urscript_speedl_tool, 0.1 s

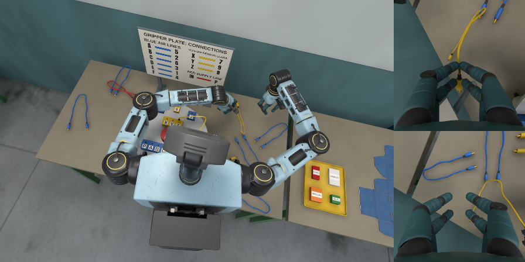R 429 960 574, 11 99 -10, -93 7 -35, 23, tips 19 -20 131, 19 19 131, -19 20 131, -19 -20 131. L 234 985 596, 41 87 29, -61 49 -62, 0, tips 19 7 131, 19 -8 131, -19 -11 131, -19 11 131. Base. Camera 1939, 6 91 41, 100 -7 0

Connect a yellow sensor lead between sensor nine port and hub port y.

speedl(in_tool([0.000, 0.000, 0.000, 0.00, 0.00, 0.00]), a=5) # right
rq_move(203) # right
set_thumb([0.000, 0.000, 0.000]) # right
set_index([0.000, 0.000, 0.000]) # right
set_middle([0.000, 0.000, 0.000]) # right
set_ring([0.000, 0.000, 0.000]) # right
speedl(in_tool([0.051, -0.020, 0.015, 0.05, 0.06, 0.09]), a=5) # left
rq_move(255) # left
set_thumb([0.000, 0.000, 0.000]) # left
set_index([0.000, 0.000, 0.000]) # left
set_middle([0.000, 0.000, 0.000]) # left
set_ring([0.000, 0.000, 0.000]) # left
set_base([0.001, 0.009, 0.08])
